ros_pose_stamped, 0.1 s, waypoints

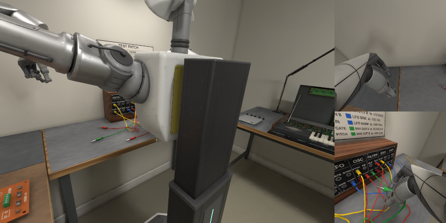R 485 -159 163, 39 23 -89, 44 -90 -3, 0, tips 18 40 122, 19 62 123, 7 49 68, -11 47 60. L 499 375 335, 12 -23 -97, -89 -47 0, 5, tips 17 -35 122, 18 -66 124, 7 -47 80, -11 -43 71. Base. Camera -348 405 451, 70 -63 -32, -65 -75 6
right_pose: {position: {x: 0.4846, y: -0.1595, z: 0.1630}, orientation: {x: -0.948, y: -0.218, z: -0.221, w: 0.068}}
right_gripper: {position: 0.0000}
right_thumb: {thumb_x: 0.0180, thumb_y: 0.0400, thumb_z: 0.1216}
right_index: {index_x: 0.0189, index_y: 0.0622, index_z: 0.1231}
right_middle: {middle_x: 0.0072, middle_y: 0.0486, middle_z: 0.0679}
right_ring: {ring_x: -0.0106, ring_y: 0.0468, ring_z: 0.0601}
left_pose: {position: {x: 0.4993, y: 0.3751, z: 0.3352}, orientation: {x: 0.848, y: -0.513, z: 0.113, w: 0.068}}
left_gripper: {position: 0.0049}
left_thumb: {thumb_x: 0.0172, thumb_y: -0.0353, thumb_z: 0.1223}
left_index: {index_x: 0.0184, index_y: -0.0663, index_z: 0.1239}
left_middle: {middle_x: 0.0070, middle_y: -0.0465, middle_z: 0.0799}
left_ring: {ring_x: -0.0105, ring_y: -0.0431, ring_z: 0.0715}
base: {forward: 0.0000, left: 0.0000, turn_left: 0.000}

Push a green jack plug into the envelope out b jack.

right_pose: {position: {x: 0.5131, y: -0.2345, z: 0.1525}, orientation: {x: -0.972, y: -0.063, z: -0.224, w: 0.031}}
right_thumb: {thumb_x: 0.0205, thumb_y: 0.0635, thumb_z: 0.1101}
right_index: {index_x: 0.0238, index_y: 0.0398, index_z: 0.1091}
right_middle: {middle_x: 0.0072, middle_y: 0.0487, middle_z: 0.0674}
right_ring: {ring_x: -0.0106, ring_y: 0.0469, ring_z: 0.0602}
left_pose: {position: {x: 0.4997, y: 0.3751, z: 0.3351}, orientation: {x: 0.849, y: -0.511, z: 0.113, w: 0.068}}
left_gripper: {position: 0.0047}
left_thumb: {thumb_x: 0.0170, thumb_y: -0.0355, thumb_z: 0.1222}
left_index: {index_x: 0.0183, index_y: -0.0669, index_z: 0.1236}
left_middle: {middle_x: 0.0070, middle_y: -0.0467, middle_z: 0.0799}
left_ring: {ring_x: -0.0105, ring_y: -0.0430, ring_z: 0.0703}
